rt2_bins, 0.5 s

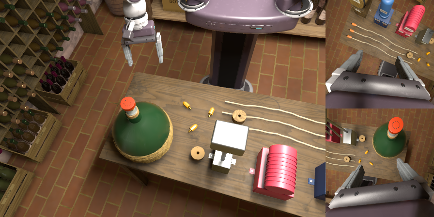R 421 -285 413, 32 9 -94, 26 -97 -1, 94. L 307 394 408, 36 6 -93, 17 -99 0, 94. Base. Camera 895 -21 1037, -43 -23 -88, -24 96 -13

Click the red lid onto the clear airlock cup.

0 126 129 128 128 128 128 1 128 128 128 128 128 128 0 128 128 128
